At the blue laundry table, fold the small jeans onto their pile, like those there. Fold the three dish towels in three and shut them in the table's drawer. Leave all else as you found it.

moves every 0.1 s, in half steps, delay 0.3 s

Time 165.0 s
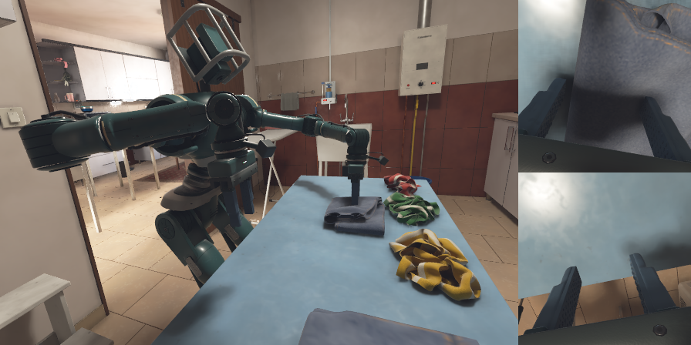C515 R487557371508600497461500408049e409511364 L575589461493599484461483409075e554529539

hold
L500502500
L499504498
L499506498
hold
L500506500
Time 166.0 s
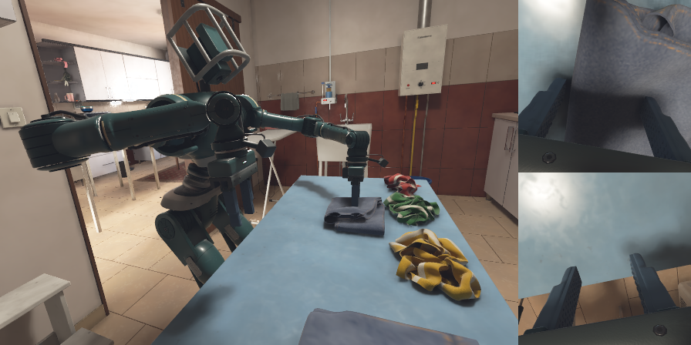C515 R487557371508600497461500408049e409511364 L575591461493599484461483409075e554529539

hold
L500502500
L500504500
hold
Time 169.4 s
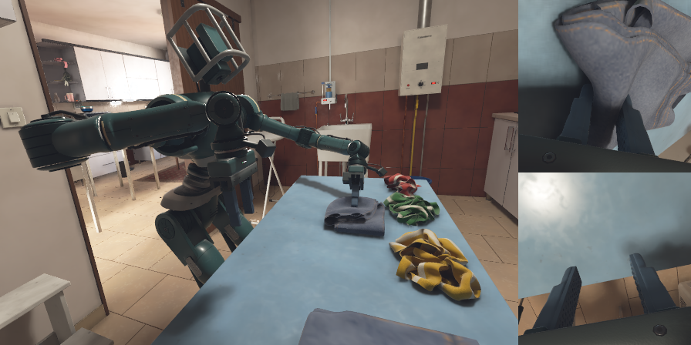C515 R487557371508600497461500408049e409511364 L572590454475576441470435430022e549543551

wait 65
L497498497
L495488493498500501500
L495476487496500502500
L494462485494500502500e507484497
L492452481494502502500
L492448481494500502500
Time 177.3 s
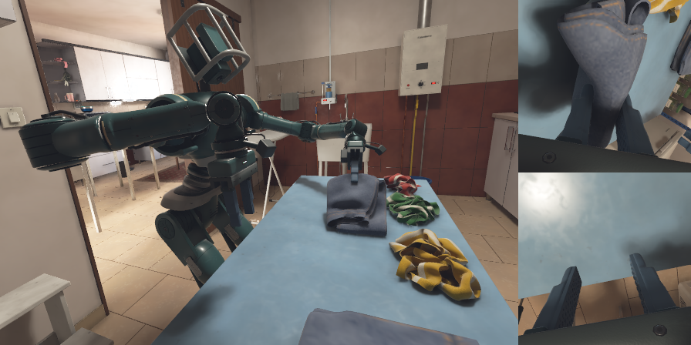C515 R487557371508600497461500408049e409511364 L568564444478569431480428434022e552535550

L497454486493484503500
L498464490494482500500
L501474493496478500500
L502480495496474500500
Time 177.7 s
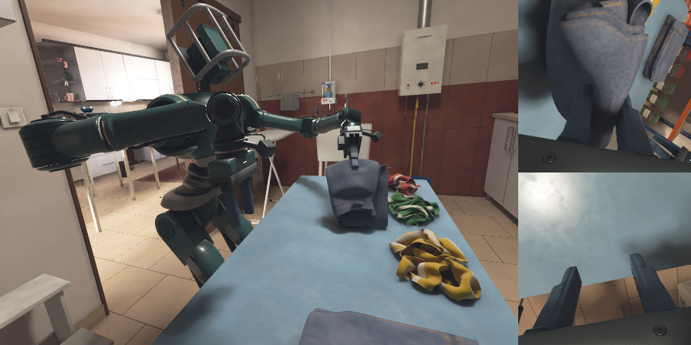C515 R487557371508600497461500408049e409511364 L567552440486565426488424436022e553530550

L503482497496472500500
L504482498497472499500
L506482498497470499500
L506484498497470499500
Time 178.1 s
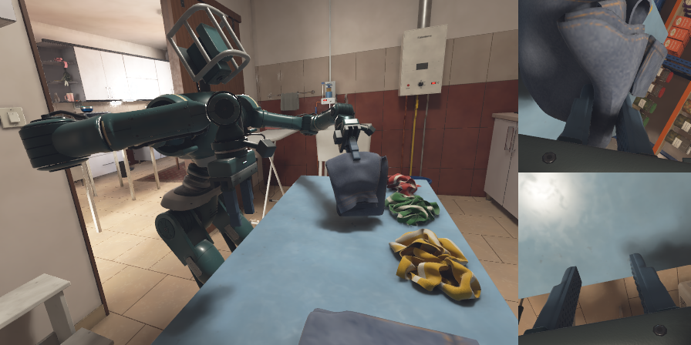C515 R487557371508600497461500408049e409511364 L567547439500563422500422437021e553528553

L504486498497472499500
L504486498499472498500
L504486500499472498500
L504486500497472499500
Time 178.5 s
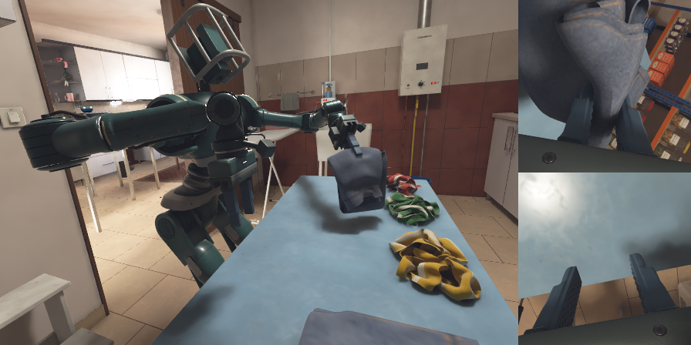C515 R487557371508600497461500408049e409511364 L568544438518562424513422439021e554526552

L503486501497472499500e503492486
L503486501497470499500e503492481
L503488501497470499500e502498480
L503490501497472499500e502496473
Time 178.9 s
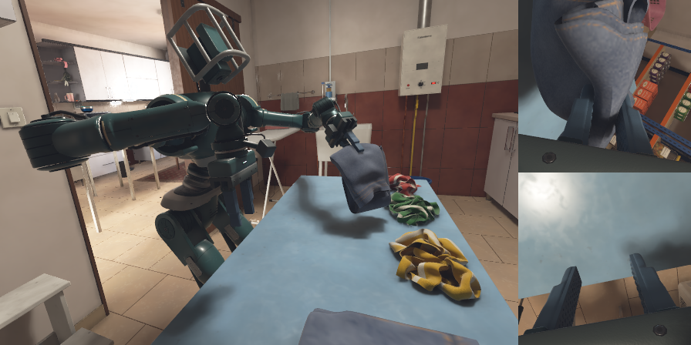C515 R487557371508600497461500408049e409511364 L569541438534561429525421444021e554525550

L505490502497472497500
L503490503497470497500
L503492503497470499500
L503492503497472499500
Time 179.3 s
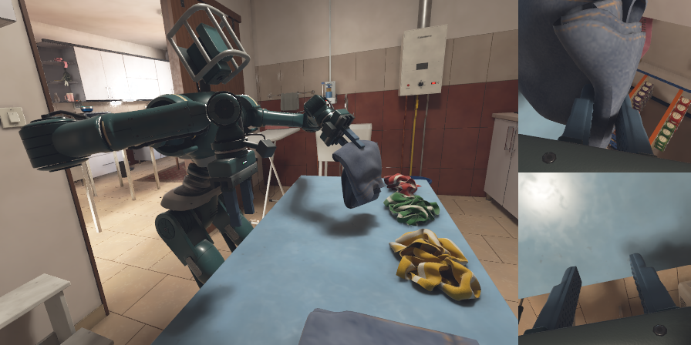C515 R487557371508600497461500408049e409512364 L570539439549560437535420452021e555524544

L503492503498472496500
L502494504498472496500e497504460
L502494504497472499500e492522460
L502496504497472499500e489530457
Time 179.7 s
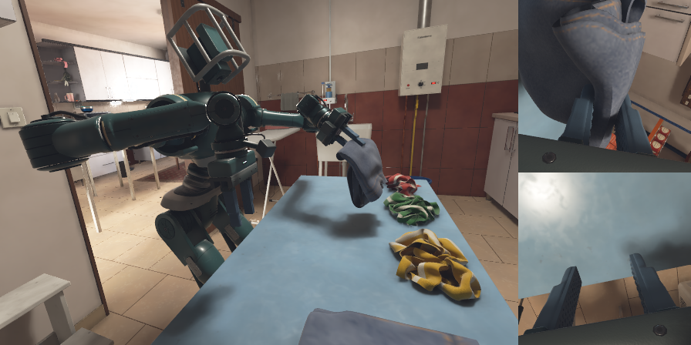C515 R487557371508600497461500408049e409511364 L571537439562559448544419462020e555524537

L502496504497474499490e488526460
L502496504497478499500
L502498504499482498500
L499498503499488498500
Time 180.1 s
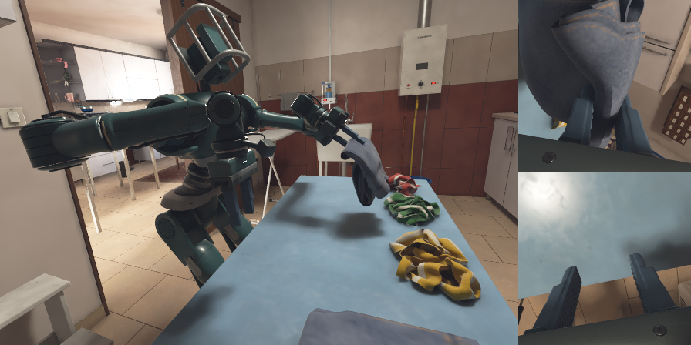C515 R487557371508600497461500408049e409511364 L571537440571558461551418472020e553529529

L498498501499494498500
hold
hold
hold
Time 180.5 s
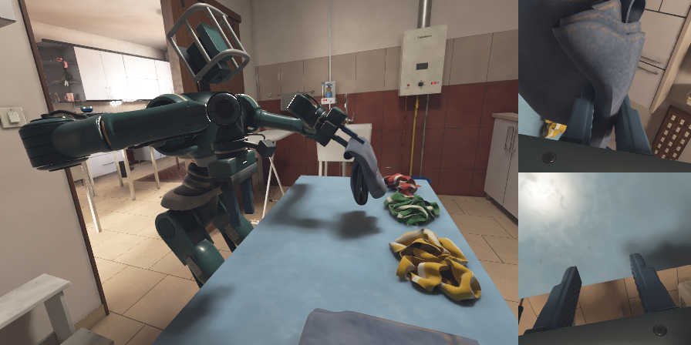C515 R487557371508600497461500408049e409511364 L571537441575557467553418477020e552529525

hold
hold
hold
hold
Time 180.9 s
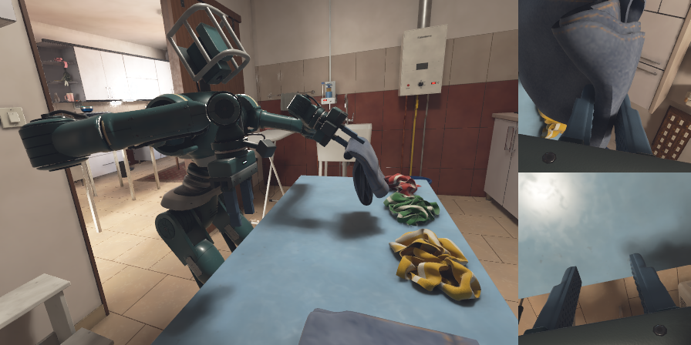C515 R487557371508600497461500408049e409511364 L571537441575557467553418477020e552529525

hold
hold
hold
hold
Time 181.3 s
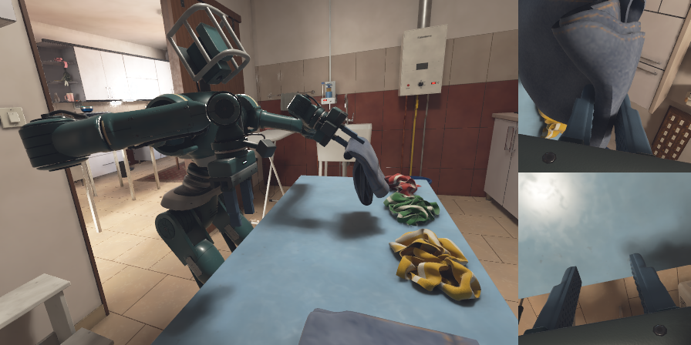C515 R487557371508600497461500408049e409511364 L571537441575557467553418477020e552529525

hold
hold
E493498
E473494
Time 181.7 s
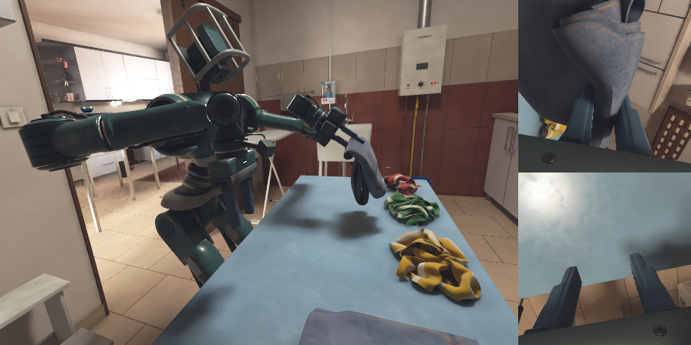C515 R487557371508600497461500408049e409511364 L571537441575557467553418477020e552529525

E443486
E410478
E381471
E360467
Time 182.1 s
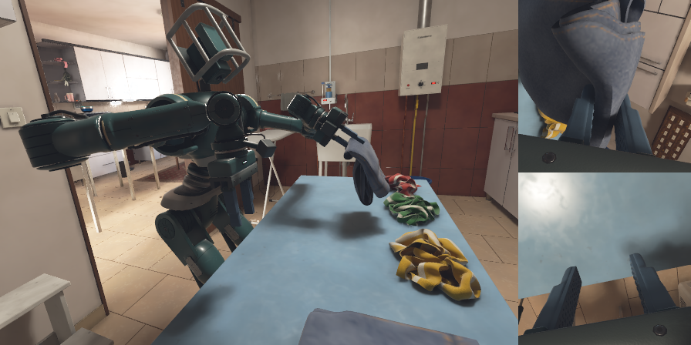C515 R487557371508600497461500408049e409511364 L571537441575557467553418477020e552529525

E350465
E352465
E365468
L500498500498498499500 E389473
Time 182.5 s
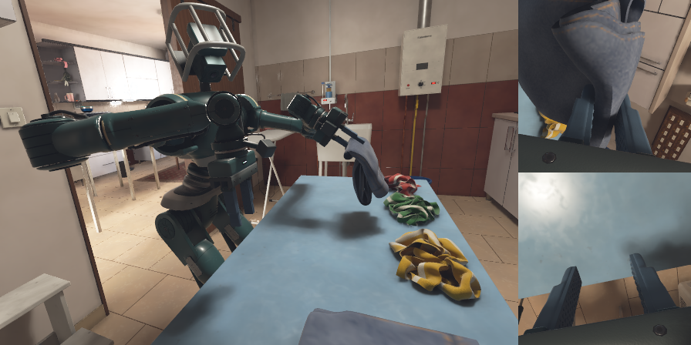C515 R487557371508600497461500408049e409511364 L571537441575557467553418477020e552529525

E420480
hold
hold
hold
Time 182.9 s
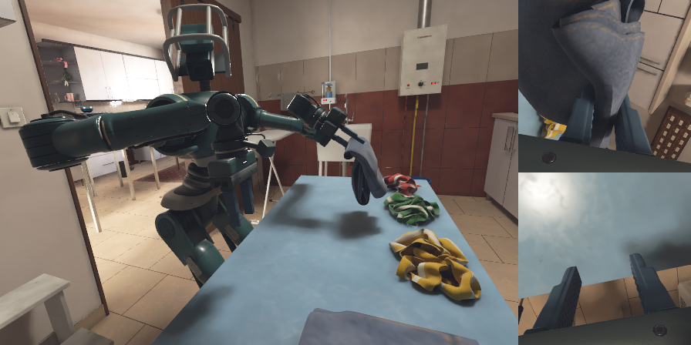C515 R487557371508600497461500408049e409511364 L571537441575557468553418478020e552529525

hold
hold
hold
hold
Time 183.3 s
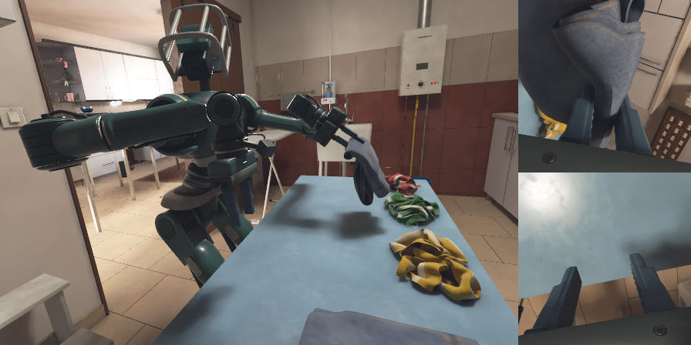C515 R487557371508600497461500408049e409511364 L571537441575557468553418478020e552529525

hold
hold
hold
hold
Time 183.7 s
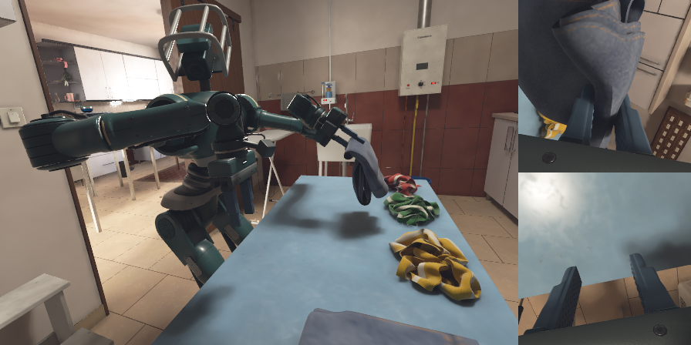C515 R487557371508600497461500408049e409511364 L571537441575557468553418478020e552529525

hold
hold
hold
hold
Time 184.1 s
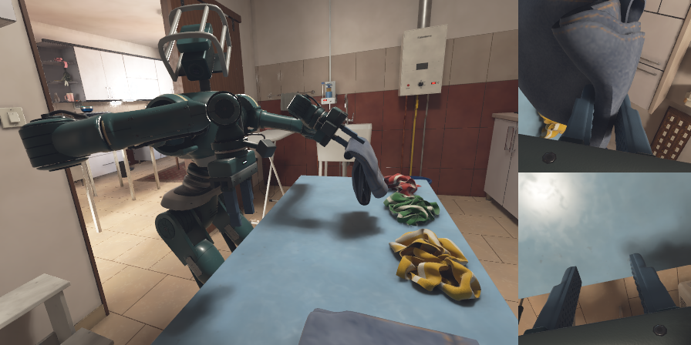C515 R487557371508600497461500408049e409511364 L571537441575557468553418478020e552529525

hold
hold
hold
hold
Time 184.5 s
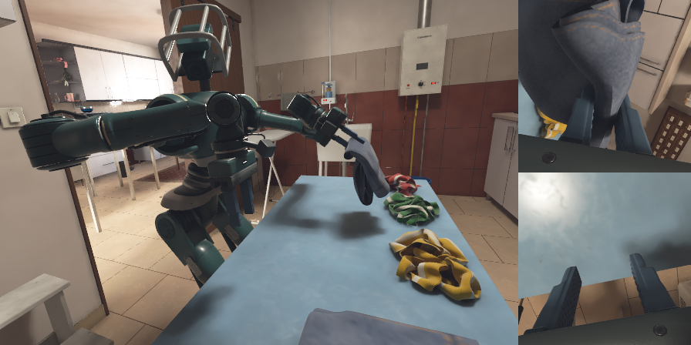C515 R487557371508600497461500408049e409511364 L571537441575557468553418478020e552529525

hold
hold
hold
hold
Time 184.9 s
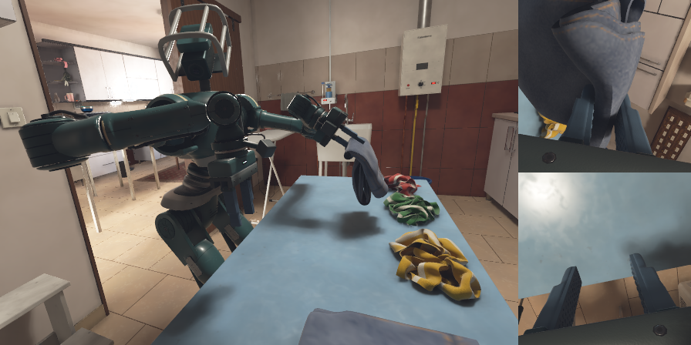C515 R487557371508600497461500408049e409511364 L571537441575557468553418478020e552529525

hold
hold
hold
hold
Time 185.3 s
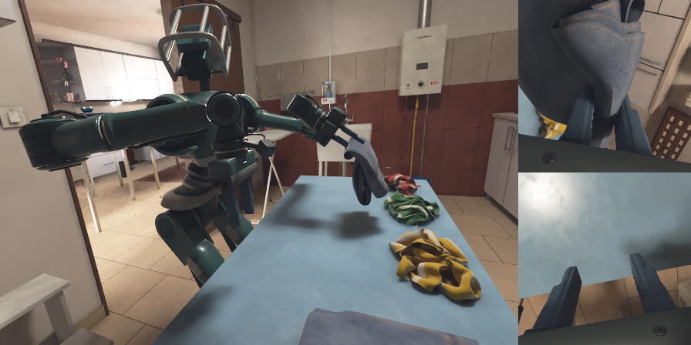C515 R487557371508600497461500408049e409511364 L571537441575557468553418478020e552529525

hold
hold
hold
hold
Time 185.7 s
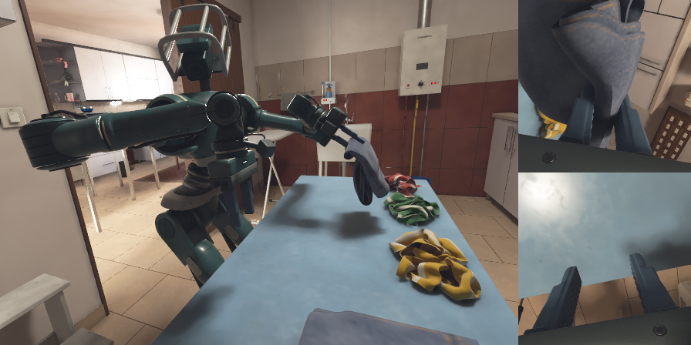C515 R487557371508600497461500408049e409511364 L571537441575557468553418478020e552529525

hold
hold
hold
hold
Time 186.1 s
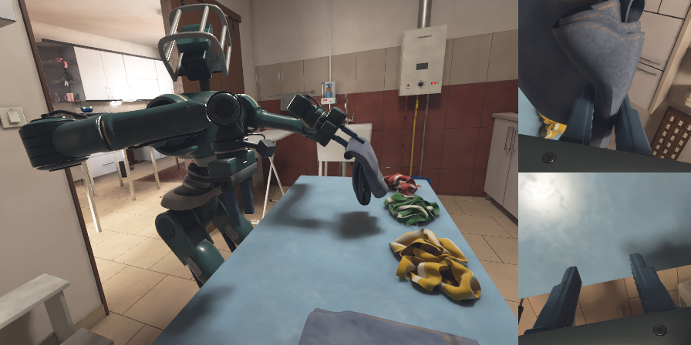C515 R487557371508600497461500408049e409511364 L571537441575557468553418478020e552529525

hold
hold
hold
E502500
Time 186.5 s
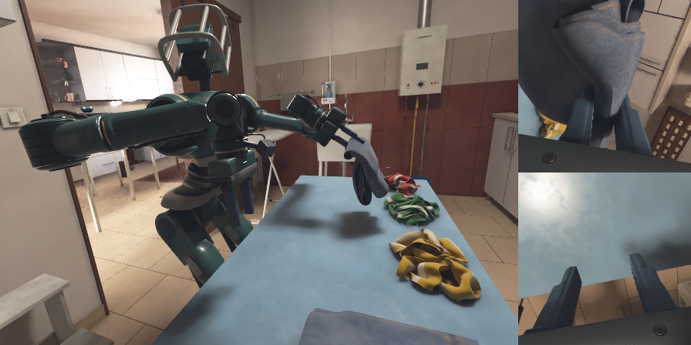C515 R487557371508600497461500408049e409511364 L571537441575557468553418478020e552529525

E517500
E544499
E577497
E608495
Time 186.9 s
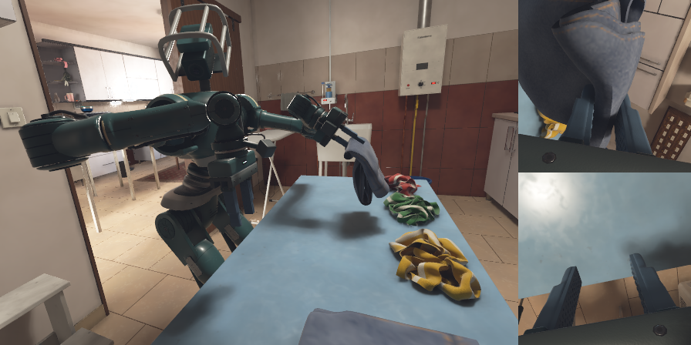C515 R487557371508600497461500408049e409511364 L571537441575557468553418478020e552529525

E632494
E647494
E650494
E642495
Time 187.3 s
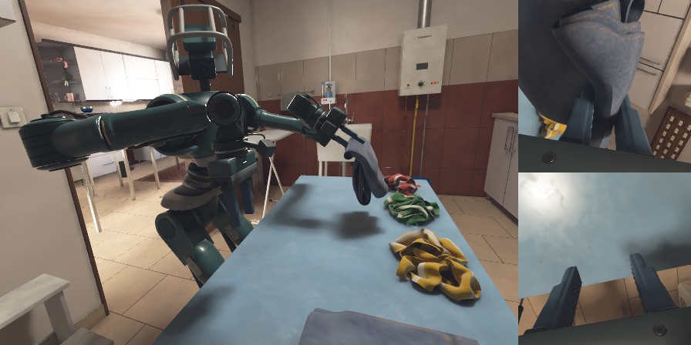C515 R487557371508600497461500408049e409511364 L571537441575557468553418478020e552529525

E622495
E594496
E559497
hold
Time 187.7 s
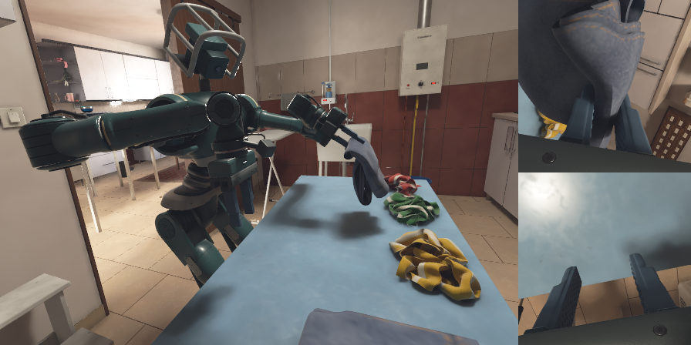C515 R487557371508600497461500408049e409511364 L571537441575557468553418478020e552529525

hold
hold
hold
hold
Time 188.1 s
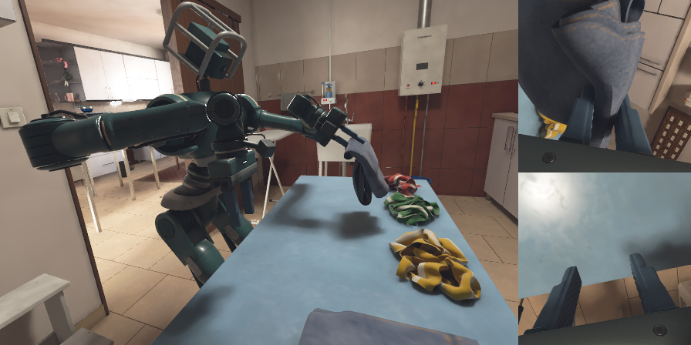C515 R487557371508600497461500408049e409511364 L571537441575557468553418478020e552529525

hold
hold
hold
hold
hold
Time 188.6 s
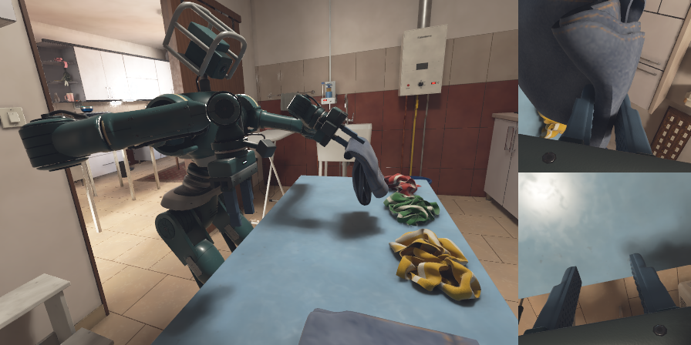C515 R487557371508600497461500408049e409511364 L571537441575557468553418478020e552529525

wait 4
R500494500 L500494500
R500480500e500482500 L500480500e500482500
R500464500e500464500 L500462500e500464500
R500452500e500456500 L498450501e500454500
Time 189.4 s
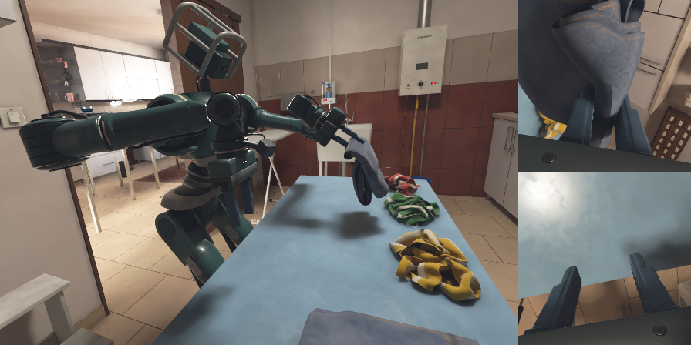C515 R487557371508600497461500408049e409511364 L571537441575557468553418478020e552529525

R498452501e500458500 L498450501e500456500
R500454500e500458500 L500452500e500456500
R500464500e498458501 L500462500e501462502
R500480500e498468501 L500478500e499474503
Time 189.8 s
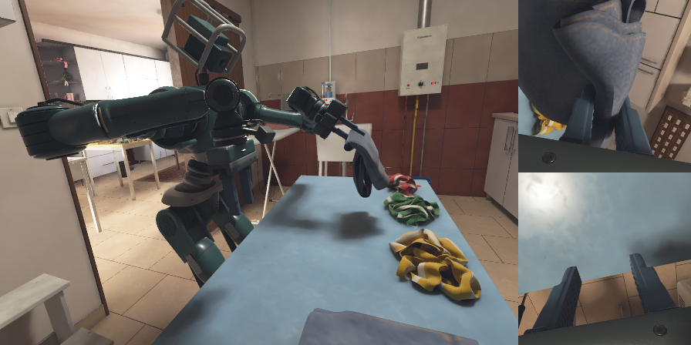C515 R487548371508600497461500408049e409503364 L571528441575557468553418478020e552520525

hold
hold
hold
hold
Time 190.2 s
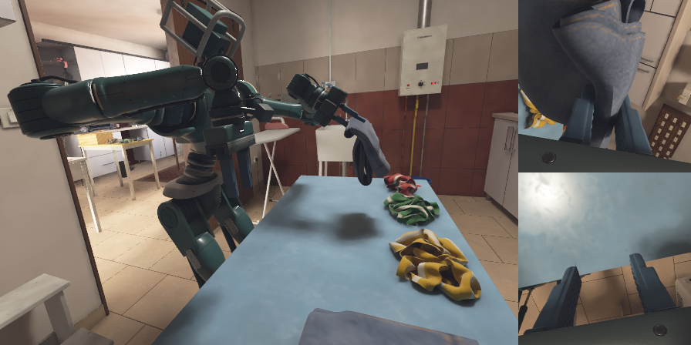C515 R487542371508600497461500408049e409496364 L571522441575557468553418478020e552514525

hold
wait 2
B500499499
B500497498
B501493496
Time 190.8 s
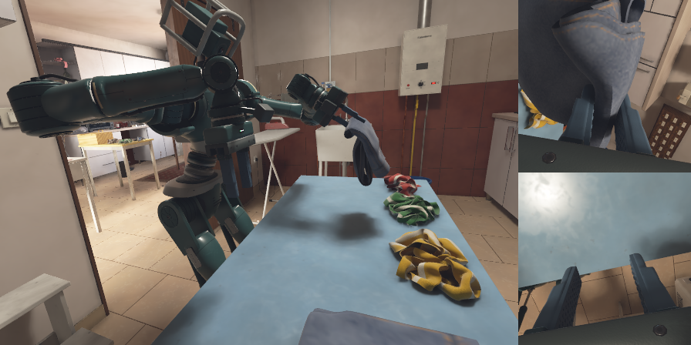C515 R487542371508600497461500408049e409496364 L571522441575557468553418478020e552514525

B501489494
B502486492
B502483490
B502479488
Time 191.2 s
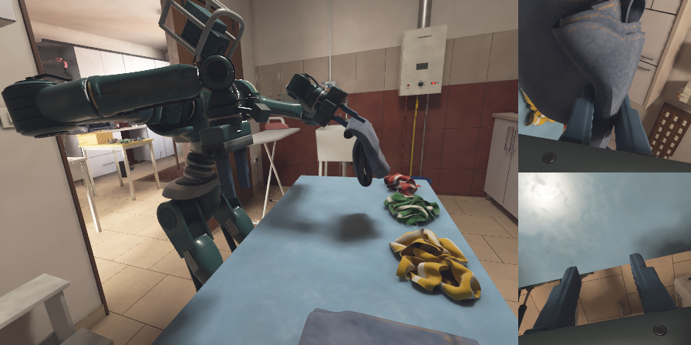C515 R485542368508600496460500408049e406496361 L570522437575557467553418477020e551514521

B502476486
B502474485
B503472483
B503469482
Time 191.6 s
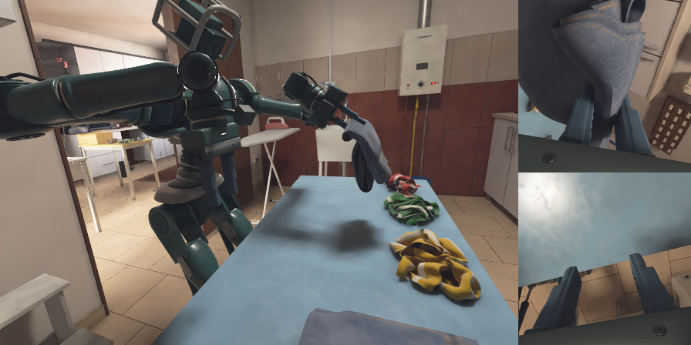C515 R477542358508600496457500410049e399496354 L565522424574557464552418475020e549514509

B503467481
B503465480
B503464478
B503463478
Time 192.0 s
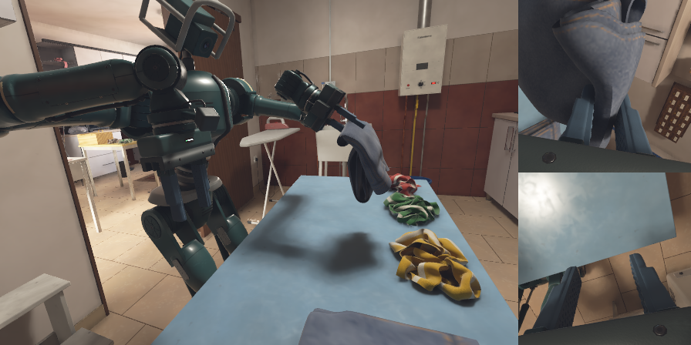C515 R466542344508600496452500412049e387496344 L557522405572557460550418473020e546514490

B503462478
B504461477
B504461477
B503462478
